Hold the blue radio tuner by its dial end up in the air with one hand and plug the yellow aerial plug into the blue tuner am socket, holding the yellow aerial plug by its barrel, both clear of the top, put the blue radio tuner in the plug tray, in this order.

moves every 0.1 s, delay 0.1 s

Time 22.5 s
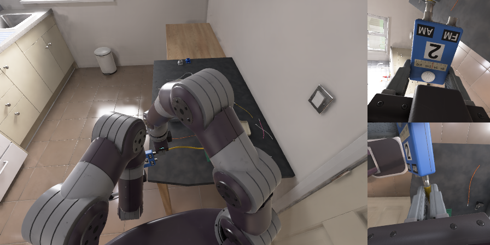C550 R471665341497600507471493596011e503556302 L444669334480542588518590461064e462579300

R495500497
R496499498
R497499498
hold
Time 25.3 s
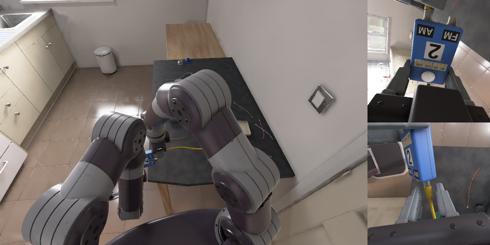C551 R469665341497600507471493595030e502557302 L444669335479542588518590461064e462579300

R506476497
R512469491
R518468484 L501498499500499498500
R526478474500501499500 L504499501500498492500
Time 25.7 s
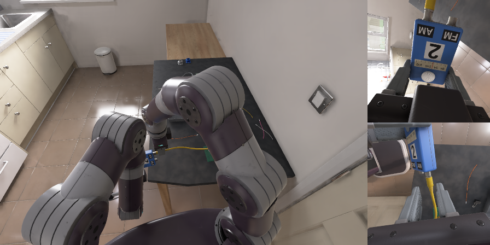C551 R472656339496600507471492595030e507551297 L444669334479542588518590461064e463579299

R531490466500501499500 L506501503499496485500
R533497462 L507501504498496482500
R533499462 L506501503497496482500
R528499466 L506501503497495482500
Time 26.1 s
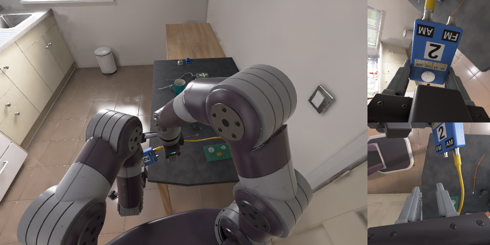C550 R484650327496600508472491596030e518544284 L446670336484547587536585461064e460576299

R522499473 L506500503497494482500
R513500484 L506501503496494483500
R505500494 L505501503496494483500
L505500503496494483500
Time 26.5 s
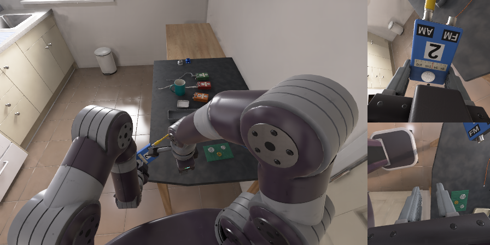C550 R493650316497600508472492595030e526542276 L448670338490555583560570461064e456571297

L504501502495494483500
L504500502495493484500
L503500501495492484500
L503500501495492485500
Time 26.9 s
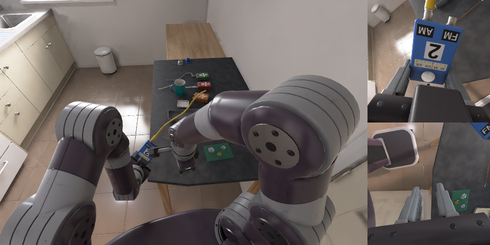C550 R494650316497600507472492596030e526542276 L450671339496563578579549464064e453567295

L502501501494492485500
L501501500494491485500
L500500500494490486500
L498500500494490487500
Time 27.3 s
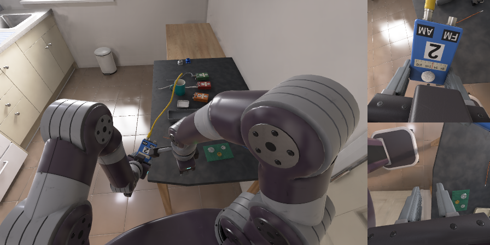C550 R494650316497600507472492596030e526542276 L451672340502570572592526472064e450563293

L497500500494489487500
L495500499494488488500
L494500498494487489500
L493500499494486490500
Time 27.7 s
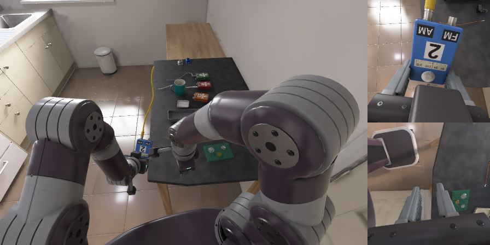C550 R494650316497600507472492596030e526542276 L450673340504576565599506487064e447561292

L492500499495486491500
L491500498496485491500
L490500498496485491500
L490500498495485492500
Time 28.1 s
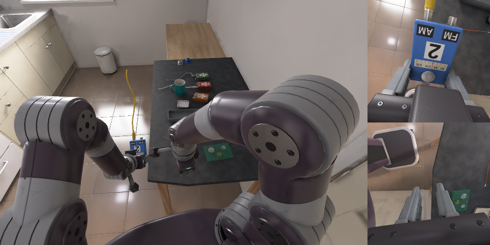C550 R494650316497600507472492596030e526542276 L446673340502581559599490510064e444560291

L491500498496486493500
L495499499498491496500
hold
hold
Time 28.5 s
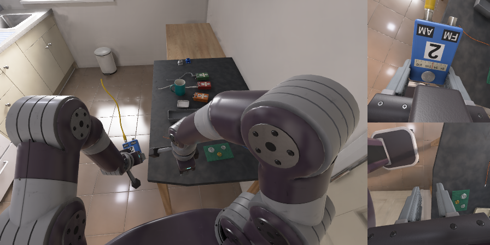C550 R494650316497600507472492596030e526542276 L442674340500584554594481529064e443559291

hold
hold
hold
L496499498498493497500
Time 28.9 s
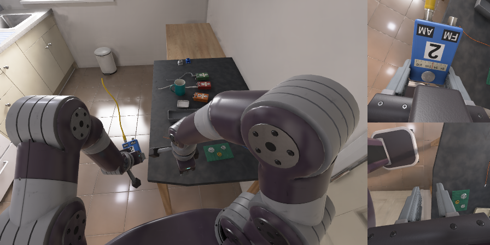C550 R494650316497600507472492596030e526542276 L442674340500584554594481530064e443559291

L492499497496486493500
L491500497496484492500
L491500497497484493500
L491499497496484493500
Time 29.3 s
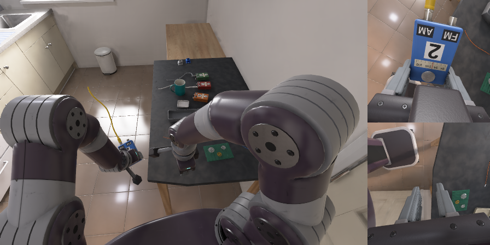C550 R494650316497600507472492596030e526542276 L440674339498587550585475546064e441558290

L491499497496484493500
L491500496496484493500
L491500496496484494500
L491500496496484494500
